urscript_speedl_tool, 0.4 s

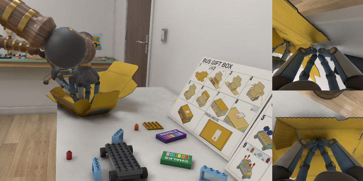R -208 349 1119, 2 100 1, 9 -2 100, 6, tips 0 -12 179, 13 0 179, 0 13 179, -13 0 179. L -299 332 1377, 70 63 -34, -39 73 56, 10, tips 0 15 180, 15 0 179, 0 -15 179, -15 0 179. Base. Camera 371, 1 23 97, 100 -6 0

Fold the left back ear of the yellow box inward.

speedl(in_tool([0.000, 0.000, 0.000, 0.00, 0.00, 0.00]), a=5) # right
rq_move(244) # right
set_thumb([0.000, -0.003, -0.002]) # right
set_index([0.000, 0.000, 0.000]) # right
set_middle([0.000, 0.000, 0.000]) # right
set_ring([-0.003, 0.000, 0.000]) # right
speedl(in_tool([-0.006, 0.000, 0.006, 0.01, -0.03, 0.07]), a=5) # left
rq_move(242) # left
set_thumb([0.000, 0.000, 0.000]) # left
set_index([0.000, 0.000, 0.000]) # left
set_middle([0.000, 0.000, 0.000]) # left
set_ring([0.000, 0.000, 0.000]) # left
set_base([0.000, 0.000, 0.000])
